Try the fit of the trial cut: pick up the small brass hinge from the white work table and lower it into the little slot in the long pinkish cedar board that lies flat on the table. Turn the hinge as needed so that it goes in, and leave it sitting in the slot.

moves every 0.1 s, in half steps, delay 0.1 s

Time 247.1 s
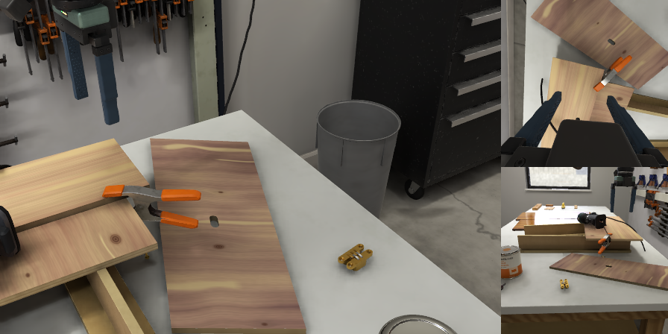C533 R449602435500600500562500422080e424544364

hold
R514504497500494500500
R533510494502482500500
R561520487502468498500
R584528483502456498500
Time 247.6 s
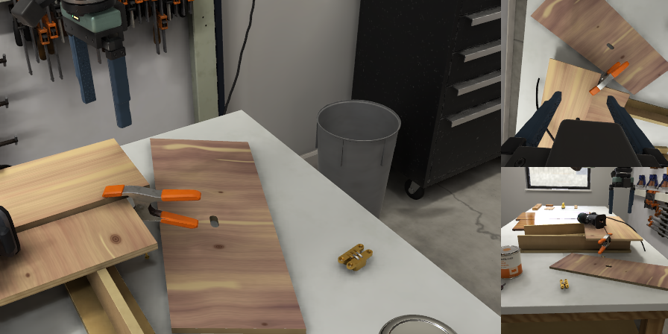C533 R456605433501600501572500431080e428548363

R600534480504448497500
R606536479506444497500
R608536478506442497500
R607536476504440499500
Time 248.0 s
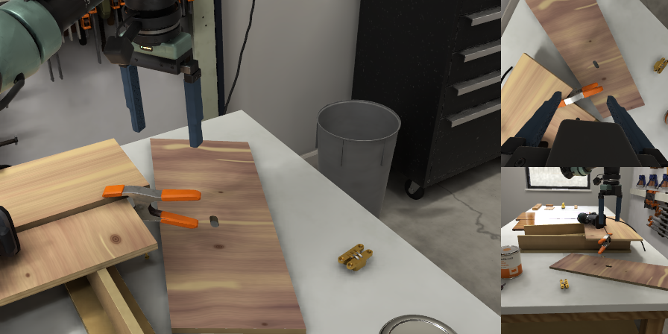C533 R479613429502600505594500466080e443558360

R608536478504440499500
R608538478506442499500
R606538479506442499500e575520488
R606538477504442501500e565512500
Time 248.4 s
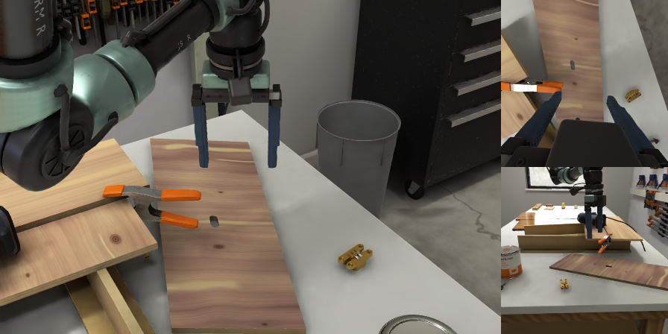C533 R502621424499600508600500510080e461565357

R604538477504442501500e547502522
R600538478506444501500e535492538
R592536483506448501500
R584536483504454501500
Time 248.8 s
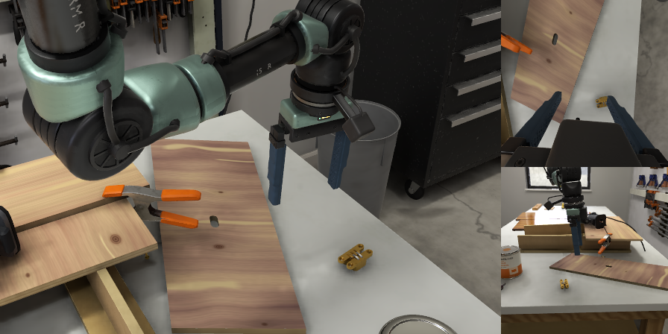C533 R524629419493599510587501550080e470563364

R568530485504462499500
R543520492502474498500
R522512496502486498500
R510504498
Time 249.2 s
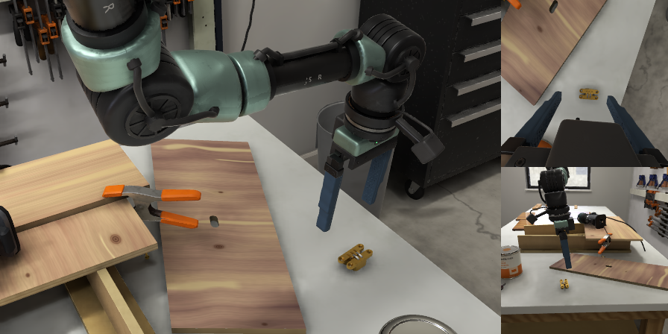C533 R534634417491599511574500567080e477561370

hold
hold
hold
R508524497
R517546495498500500500
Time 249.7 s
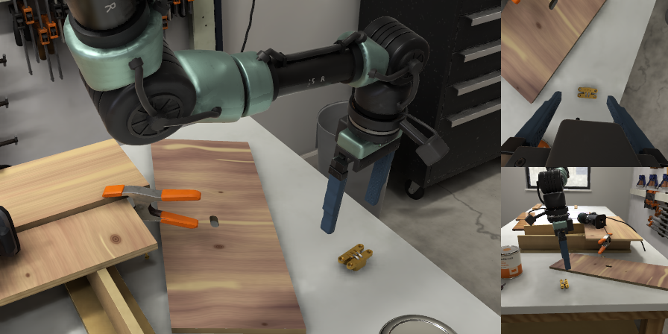C533 R535636416491599511575500567080e478561370

R521554494
R519550494
R513538496
R506522497
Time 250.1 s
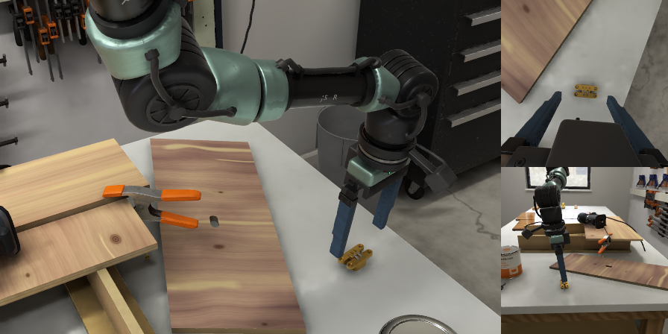C533 R539647415490599510574501567080e483559373

R502510498500502500500
hold
hold
hold
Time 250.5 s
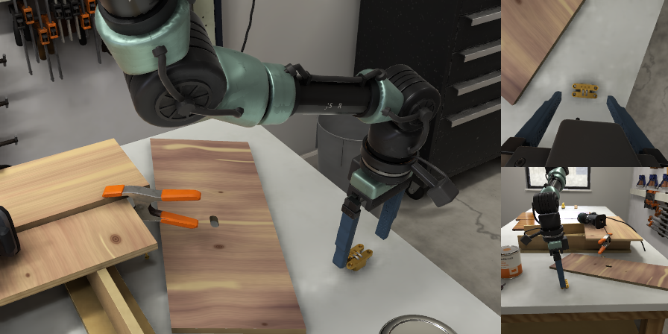C533 R539648415491599510575500566080e484559373

R500512500
R500524500502500500500
R500522502
R500516500
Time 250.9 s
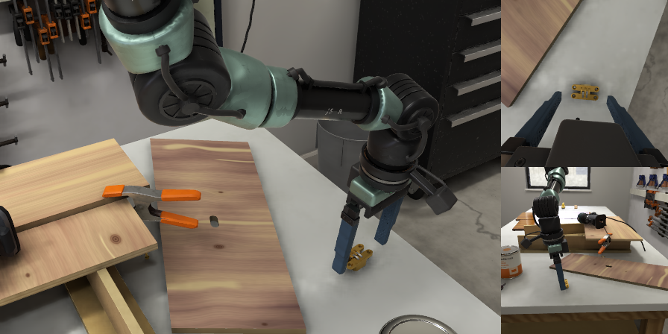C533 R539652415491599511575500566080e486558374

R500510500
R500506500
hold
hold
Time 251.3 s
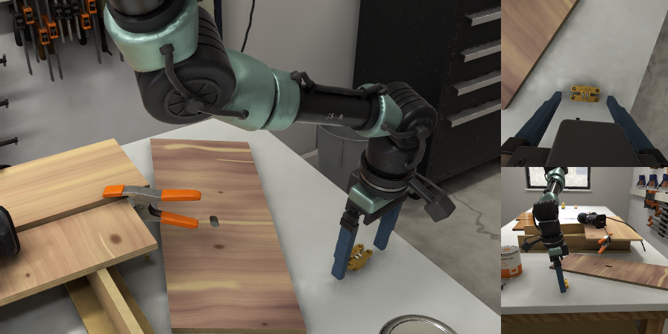C533 R539653415491599511575500566080e486558374

R500500500500500500460
R500500500500500500460
R500500500500500500460
R500500500500500500460
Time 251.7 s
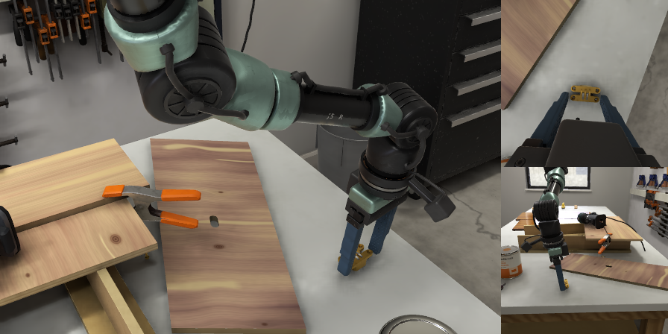C533 R539653415491599511575500566050e486558374

R500500500500500500490
R500500500500500500490
R500500500500500500490
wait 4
R504500497485500486500
R507500493469500475500
R506502491464500470500
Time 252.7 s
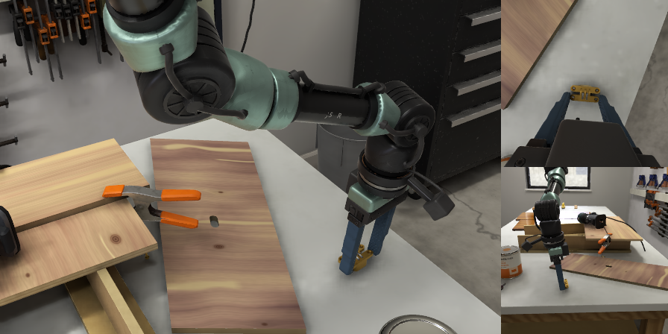C533 R540653414500600500575500566050e484558375

R506502491464500470500
R505502493464500470500
R503500495469498473500
R496484501485490484500e482498511
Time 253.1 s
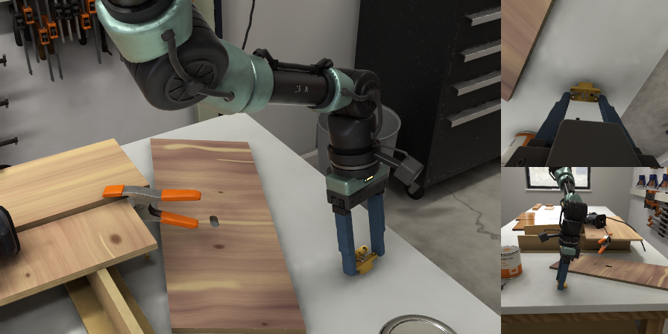C533 R541653413520595477575500566050e485555380

R485466509500482500500e454518482
R459454520508470511500
R431452535513460516500
R409460547514452520500
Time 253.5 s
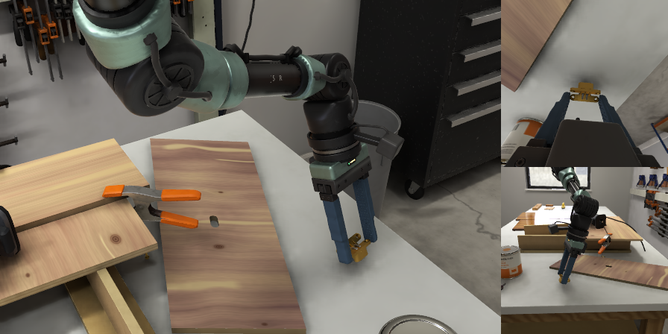C533 R535645416523596482562500578050e474561371

R396472552513448524500
R390482553511448526500
R387490551507448527500
R385500552505448528500e482494513
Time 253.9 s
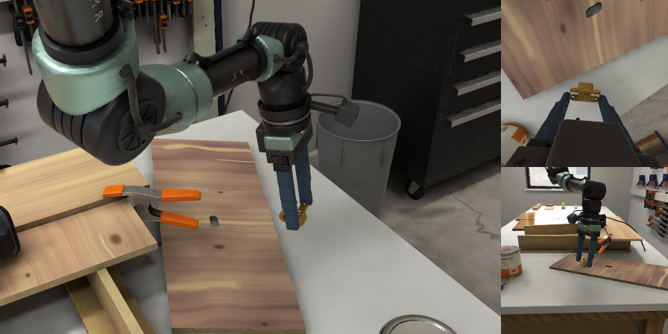C533 R512640427510599497528500596050e470564364

R387506551503448528500
R400512543500454524500
R419516533500462520500
R447518522501474514500
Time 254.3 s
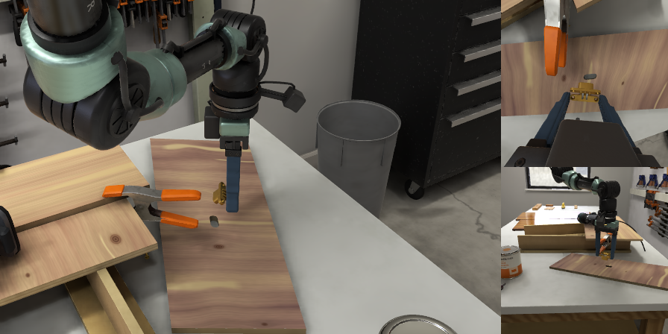C533 R489642437492600498491501600050e466560371

R474516513499484508500
R491510504501492504500
hold
hold
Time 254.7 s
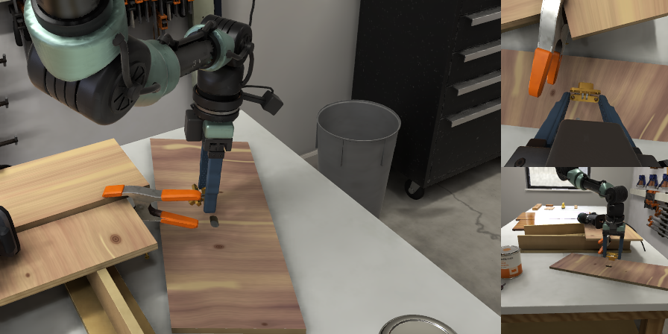C533 R484644439486599497480500598050e467559374

hold
R500500500
hold
R502502500499500504500
R504504497498500509500
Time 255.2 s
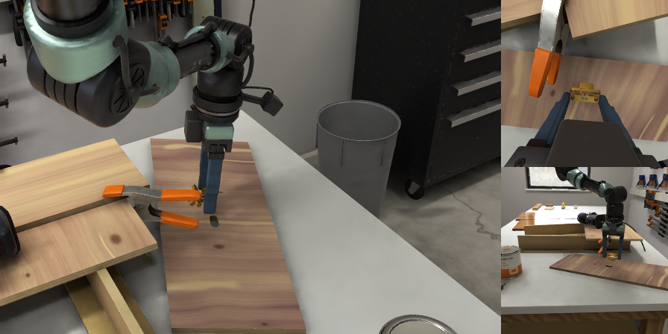C533 R484645439485599497480500598050e467559374

R504506497498502513500
R504508497498502513500
R506508497498500513500
R506506499498500511500
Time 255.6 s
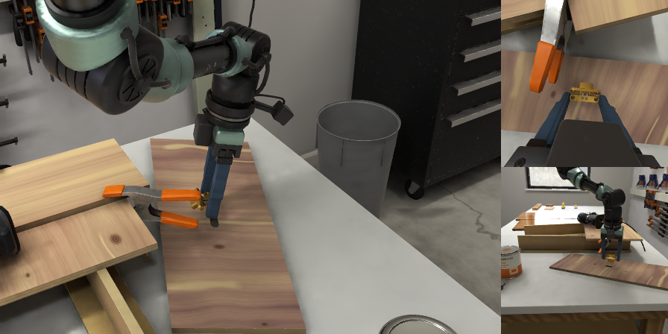C533 R485646439476597495481500598050e470557378

R504506499498500511500
R504508497498500511500
R504508497498500511500
R504508497498502511500
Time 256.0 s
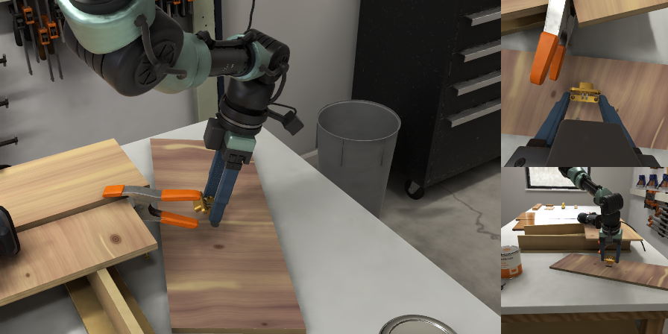C533 R486648438467594494481500598050e474554382

R504508497498500509500
R504508499498500509500
R504508499499500508500
R502508500
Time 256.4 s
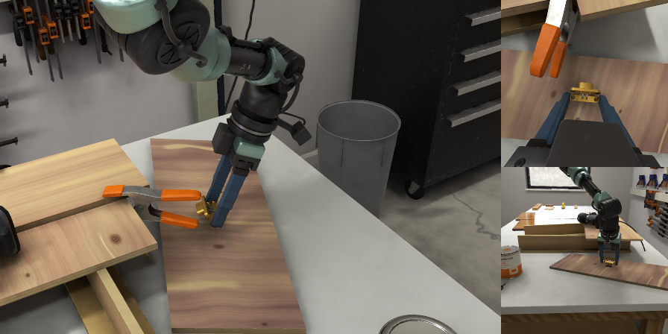C533 R486650438461592493481500598050e481551386

R502508500
R502506500
R504504501
R506502501
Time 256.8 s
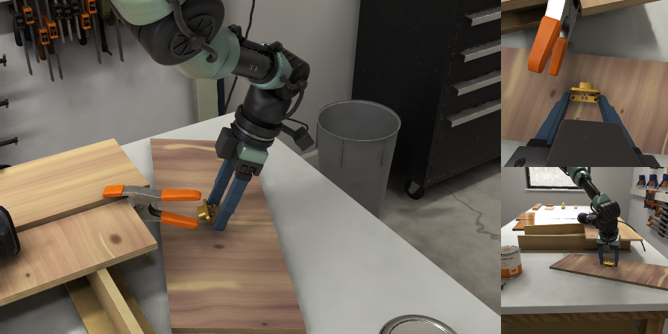C533 R487651438461592493481500598050e483550387

R504502501
R502504502501500496500
R500504502502500489500
R498506500503502481500
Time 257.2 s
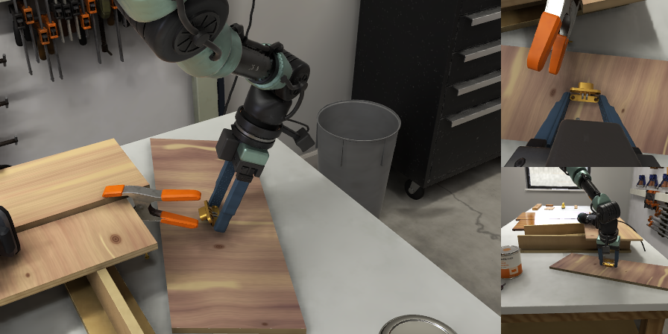C533 R487652438464593493481500598050e481551386

R498504500504502477500
R496504499504500477500
R496504499504500479500
R498502498503500483500
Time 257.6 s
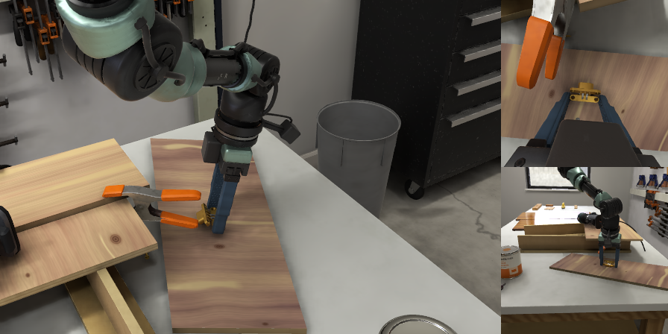C533 R486653438483598497482500598050e471557378

R498502500502500491500
hold
R500502500
R502502498
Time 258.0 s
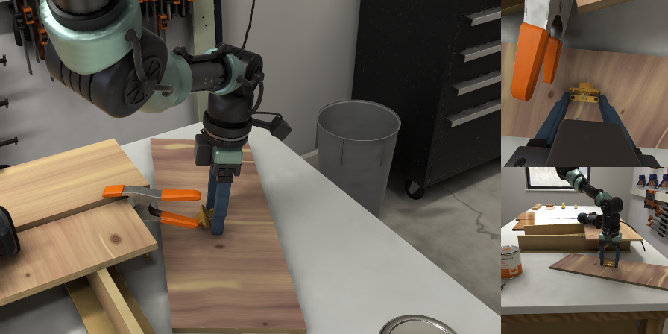C533 R486653438485599498482500598050e470558376

R502502498500500498500
hold
R500502500
R500502500500500500510e495496507
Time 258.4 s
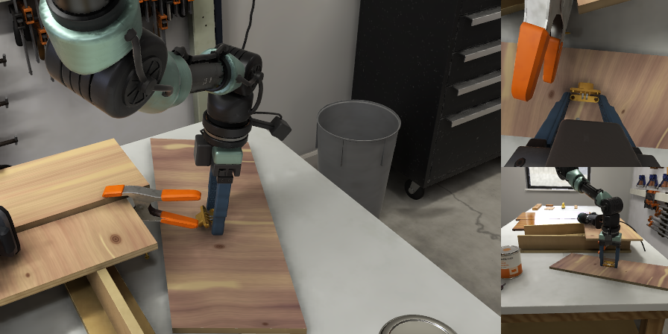C533 R486653438486599497482500598050e470558376

Re495496507
hold
hold
hold
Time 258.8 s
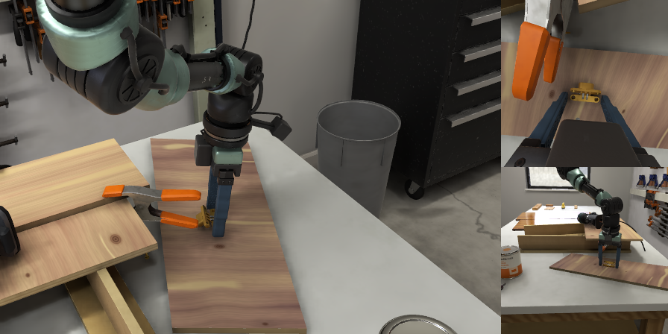C533 R487653438486599497482500598060e469558377

R498494500
R498484500
R500464500
R500444500
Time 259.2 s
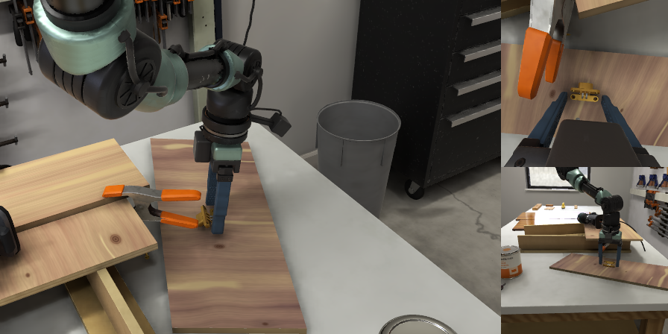C533 R486649438486599498482500598060e468559375

R500434500
R500432500
R500444502
R500460500
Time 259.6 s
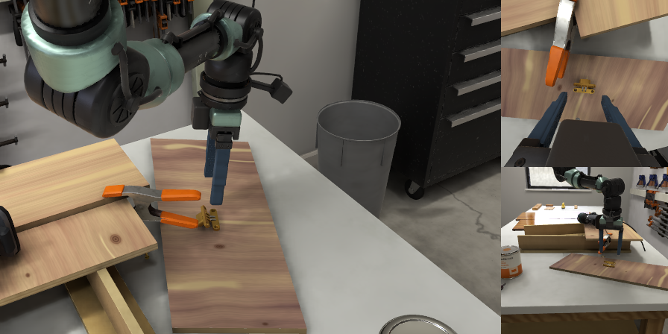C533 R486635438486599498482500598060e466561371

R500476500
hold
hold
hold
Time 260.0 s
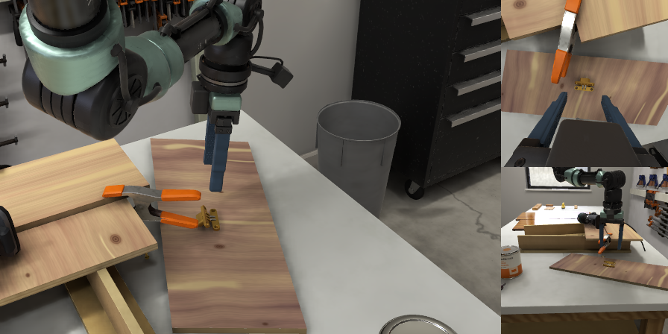C533 R486632438486599497482500598060e466561370

R500500500
hold
hold
hold
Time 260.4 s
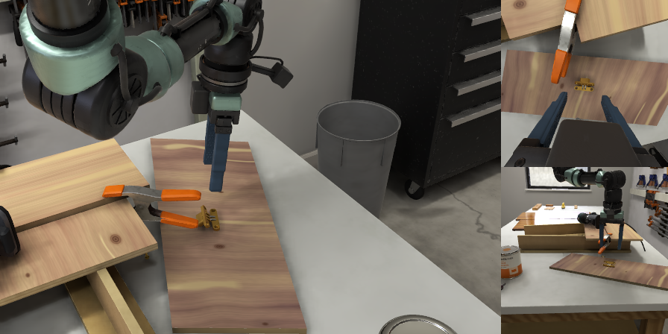C533 R486632438486599497482500598060e466561371

hold
hold
hold
hold
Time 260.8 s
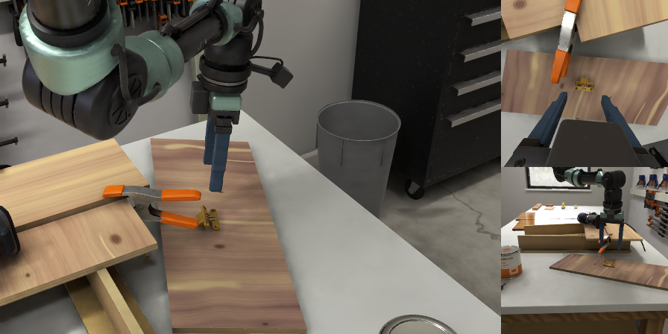C533 R486632438486599497482500598060e466561371

done
